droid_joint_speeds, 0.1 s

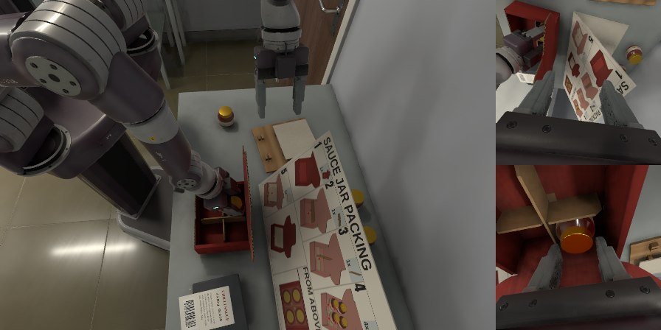R joints -10 31 37 103 -22 -17 8, 461 -92 74, 38 18 -91, -42 91 0, 50. L joints -8 12 29 80 27 48 -71, 515 50 315, 19 -37 -91, 88 47 -1, 66. Torso joints 775. Base. Camera 572 -323 734, -16 46 -87, 94 33 1

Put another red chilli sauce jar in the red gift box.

[-0.15, -0.32, -0.21, 0.38, -0.31, 0.14, 0.29, 0.47, 0.00, 0.01, 0.00, -0.01, 0.00, 0.00, 0.00, 0.30, 0.000, 0.000, 0.000, 0.00]
